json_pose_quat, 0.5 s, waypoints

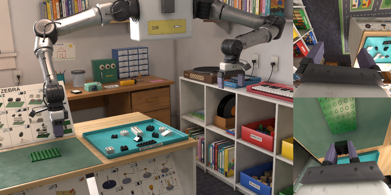R 271 -600 884, 0 0 -100, -100 -5 0, 30. L 393 192 1039, 0 0 -100, 0 -100 0, 94. Base. Camera 1779 -664 1379, -93 29 -24, 31 95 -4
{"right": {"position": [0.271, -0.600, 0.884], "rotation": [0.000, -0.726, 0.688, -0.001], "gripper": 0.030}, "left": {"position": [0.393, 0.192, 1.039], "rotation": [0.000, 1.000, 0.000, 0.000], "gripper": 0.094}, "base": [0.000, 0.000, 0.000]}

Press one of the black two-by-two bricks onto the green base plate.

{"right": {"position": [0.266, -0.633, 0.878], "rotation": [0.001, -0.748, 0.663, -0.002], "gripper": 0.000}}
